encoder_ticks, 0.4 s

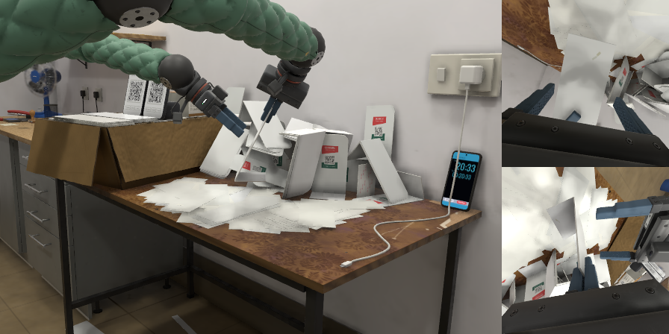R joints -51 127 45 81 151 -68 -31, 871 -414 255, 9 62 -78, -64 63 43, 1. L joints 109 3 -104 87 69 -42 57, 830 -359 222, 54 -54 -65, 71 71 0, 110. Torso joints 484. Camera 64 -1225 359, 67 72 -20, 73 -68 2
1466,3493,2564,2974,3769,1280,1696,1,3292,2083,861,3043,2834,1570,2694,110,484

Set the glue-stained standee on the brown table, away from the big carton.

1457,3452,2554,2911,3762,1225,1646,0,3335,2134,879,3126,2851,1541,2713,110,484
